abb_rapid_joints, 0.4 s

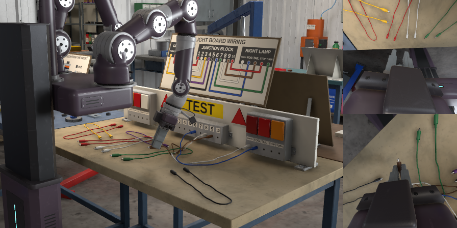R joints -1 62 -3 129 -132 -17 -18, 275 -134 80, -34 21 -92, 49 87 1, 11. L joints 2 11 15 128 -5 36 -13, 303 211 266, -18 4 -98, -25 -97 1, 21. Torso joints 870. Base. Camera -748 -1298 530, 67 71 -21, 73 -69 0
T_ROB_R: MoveAbsJ [-1.4,62.4,-3.0,129.1,-132.1,-16.9,-18.0], vmax, fine, tool0;
T_ROB_R: g_MoveTo 11.1;
T_ROB_L: MoveAbsJ [2.4,11.2,15.4,127.8,-4.7,35.6,-13.0], vmax, fine, tool0;
T_ROB_L: g_MoveTo 20.9;
Set_torso [870.2];
Set_base [0.0,0.0,0.0];

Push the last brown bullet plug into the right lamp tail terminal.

T_ROB_R: MoveAbsJ [17.9,59.2,-7.6,125.2,-134.2,-26.1,4.5], vmax, fine, tool0;
T_ROB_R: g_MoveTo 0.0;
T_ROB_L: MoveAbsJ [2.3,11.2,15.4,127.8,-4.8,35.6,-12.9], vmax, fine, tool0;
Set_base [0.1,-0.1,0.0];
